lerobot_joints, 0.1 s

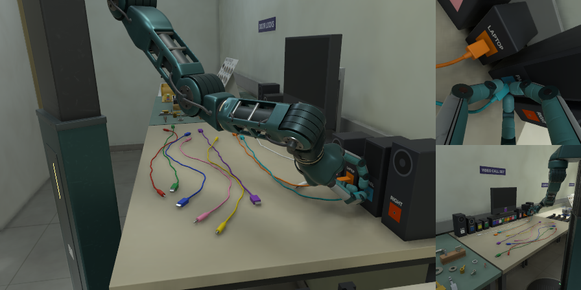R joints 84 43 48 44 -103 -7, 309 -542 905, 71 -38 -59, -15 -90 40, 13, tips 0 -18 152, 9 5 149, -15 8 151. Torso joints 690. Base. Camera -306 -850 1210, 58 75 -30, 79 -62 -3
{"j1.pos": 84.1, "j2.pos": 42.8, "j3.pos": 47.9, "j4.pos": 43.5, "j5.pos": -103.3, "j6.pos": -6.7, "grip.pos": 9, "thumb_x.pos": 0.0, "thumb_y.pos": -17.8, "thumb_z.pos": 151.7, "index_x.pos": 9.1, "index_y.pos": 5.2, "index_z.pos": 149.1, "middle_x.pos": -14.5, "middle_y.pos": 8.4, "middle_z.pos": 151.2, "t1.pos": 690.3, "forward.pos": 0.0, "left.pos": 0.0, "turn_left.pos": 0.0}

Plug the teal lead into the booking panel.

{"j1.pos": 85.2, "j2.pos": 39.3, "j3.pos": 53.9, "j4.pos": 44.0, "j5.pos": -104.8, "j6.pos": -4.7, "grip.pos": 20, "thumb_x.pos": 0.0, "thumb_y.pos": -23.6, "thumb_z.pos": 152.7, "index_x.pos": 18.6, "index_y.pos": 10.6, "index_z.pos": 152.2, "middle_x.pos": -20.1, "middle_y.pos": 11.4, "middle_z.pos": 152.9, "t1.pos": 690.3, "forward.pos": 0.1, "left.pos": 0.0, "turn_left.pos": 0.0}
